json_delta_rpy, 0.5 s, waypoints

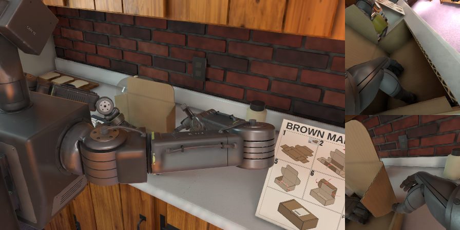R 569 -155 1035, 6 76 -64, 100 -7 0, 44, tips 13 11 105, 18 68 105, 3 67 105, -11 68 102, -23 70 92. L 518 37 914, 1 -1 -100, -19 98 -1, 64, tips 15 1 105, 18 -76 105, 3 -75 105, -10 -76 102, -23 -77 91. Base. Camera -331 -542 1589, 81 38 -46, 42 -91 0

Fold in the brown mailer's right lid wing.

{"right": {"position": {"x": -45.0, "y": -4.1, "z": 1.6}, "rotation": {"roll": -10.1, "pitch": -0.3, "yaw": 8.1}, "grip": 0.57, "thumb": {"thumb_x": 0.0, "thumb_y": -1.0, "thumb_z": 0.0}, "index": {"index_x": 0.0, "index_y": 0.1, "index_z": 0.0}, "middle": {"middle_x": 0.0, "middle_y": 1.2, "middle_z": 0.0}, "ring": {"ring_x": 0.0, "ring_y": 1.0, "ring_z": 0.0}, "little": {"little_x": 0.2, "little_y": 0.8, "little_z": -0.3}}, "left": {"position": {"x": 0.4, "y": 2.4, "z": 30.9}, "rotation": {"roll": 0.3, "pitch": 0.5, "yaw": 0.2}, "grip": 0.83, "thumb": {"thumb_x": -0.3, "thumb_y": -0.9, "thumb_z": -0.9}, "index": {"index_x": 0.1, "index_y": 0.4, "index_z": 0.1}, "middle": {"middle_x": -1.6, "middle_y": -6.8, "middle_z": 1.5}, "ring": {"ring_x": 0.0, "ring_y": -0.2, "ring_z": 0.0}, "little": {"little_x": 0.3, "little_y": 0.2, "little_z": 0.3}}, "base": {"forward": 0.1, "left": 0.0, "turn_left": 0.0}}
